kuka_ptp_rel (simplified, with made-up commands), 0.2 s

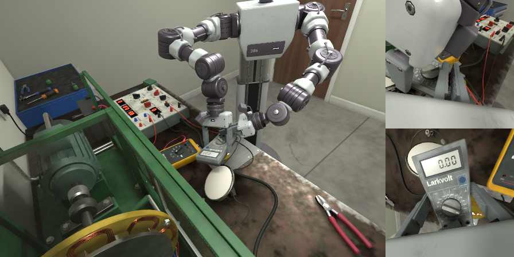R joints 98 43 -105 94 -65 -14 -9, 626 -279 112, 40 -1 -92, -49 -85 -20, 87. L joints 75 -5 -87 47 -35 35 -138, 563 -268 136, -15 -91 -40, -96 23 -14, 8. Torso joints 803. Camera 1199 -296 676, -78 -9 -62, -3 99 -11

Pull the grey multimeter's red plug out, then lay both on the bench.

R: PTP_REL {A1 0.06, A2 0.04, A3 -0.02, A4 0.10, A5 0.04, A6 -0.15, A7 -0.19}
R: GRIP(77.6)
L: PTP_REL {A1 -0.06, A2 0.24, A3 0.16, A4 0.51, A5 -0.04, A6 -0.30, A7 0.06}
L: GRIP(0.0)
